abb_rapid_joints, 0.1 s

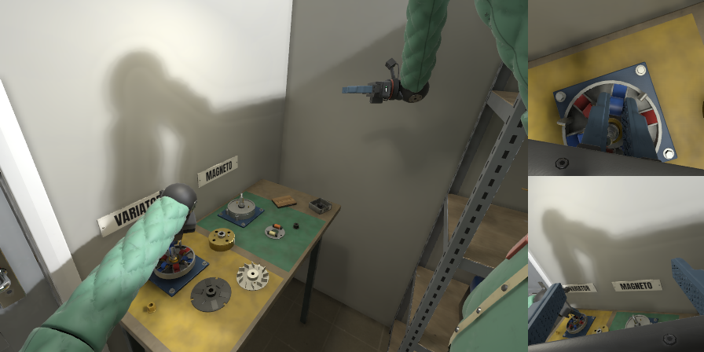R joints 146 -9 131 129 116 105 -133, 663 -411 517, 80 59 -7, 58 -80 -14, 110. L joints 58 42 -66 104 47 -82 -145, 848 194 90, 43 0 -90, -31 -94 -15, 14. Torso joints 742. Base. Camera 232 433 624, 62 -64 -44, -71 -71 4
T_ROB_R: MoveAbsJ [145.5,-9.1,131.0,129.3,116.0,105.0,-132.7], vmax, fine, tool0;
T_ROB_R: g_MoveTo 110.0;
T_ROB_L: MoveAbsJ [58.4,42.3,-66.2,103.7,46.6,-81.9,-144.5], vmax, fine, tool0;
T_ROB_L: g_MoveTo 14.2;
Set_torso [742.4];
Set_base [0.0,0.0,0.0];

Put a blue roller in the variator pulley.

T_ROB_L: MoveAbsJ [58.3,42.3,-66.3,103.7,46.5,-81.8,-144.5], vmax, fine, tool0;
T_ROB_L: g_MoveTo 0.3;
Set_base [-0.1,-0.1,0.0];
